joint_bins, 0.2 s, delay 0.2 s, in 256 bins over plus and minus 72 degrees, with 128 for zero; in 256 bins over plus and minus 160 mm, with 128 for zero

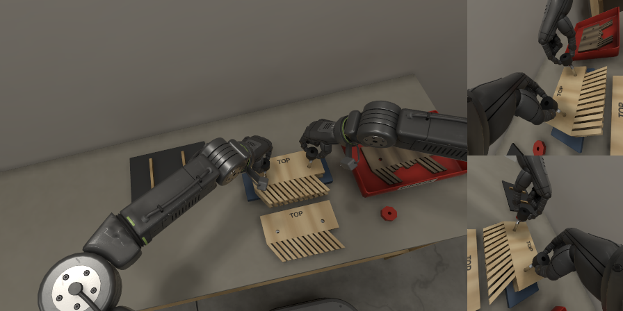R joints 99 38 -102 97 90 -45 21, 562 -63 138, -8 9 -99, 76 66 0, 11, tips 12 23 104, 12 56 105, 5 38 53, -9 36 47, -18 35 43. L joints 107 36 -113 97 96 -38 22, 561 58 139, -7 -9 -99, -75 66 0, 12, tips 13 -22 104, 13 -56 105, 6 -38 53, -9 -35 47, -18 -35 43. Torso joints 672. Base. Camera 268 114 814, 44 2 -90, -19 -97 -11

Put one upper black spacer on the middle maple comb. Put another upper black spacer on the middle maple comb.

128 128 128 128 128 128 128 0 128 128 128 128 128 128 128 128 128 128 128 128 128 128 128 128 128 128 128 128 128 128 0 128 128 128 128 128 128 128 128 128 128 128 128 128 128 128 128 128 128 128
